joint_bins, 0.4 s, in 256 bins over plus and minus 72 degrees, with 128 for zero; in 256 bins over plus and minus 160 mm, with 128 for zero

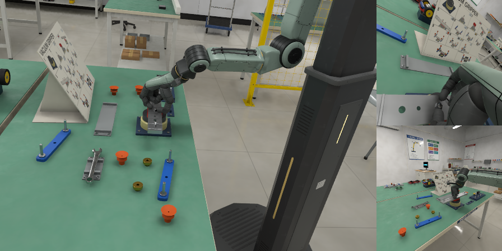R joints -77 0 93 -32 -70 57, 275 440 885, 4 1 -100, 90 43 4, 9, tips 22 36 128, 23 76 130, 8 53 89, -13 48 80. Torso joints 823. Base. Camera -645 1004 1432, 69 -54 -48, -56 -82 11

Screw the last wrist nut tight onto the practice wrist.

142 123 134 159 149 69 20 128 128 128 128 128 128 128 128 128 128 128 128 128 128 128 128
